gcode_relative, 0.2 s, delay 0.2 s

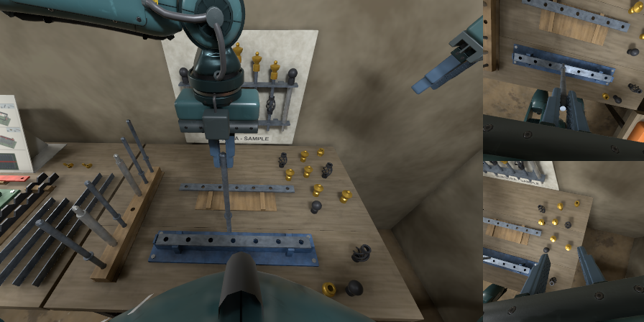R 491 -377 419, 38 18 -91, 42 -91 0, 44. L 360 31 335, 1 0 -100, -2 -100 0, 11. Base. Head 0 43. Camera 112 0 564, 73 0 -69, 0 -100 0

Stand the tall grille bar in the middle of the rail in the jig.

T2 G91 G1 X-1.8 Y-1.4 Z-5.5 A0.0 B0.0 C0.0 S0.0
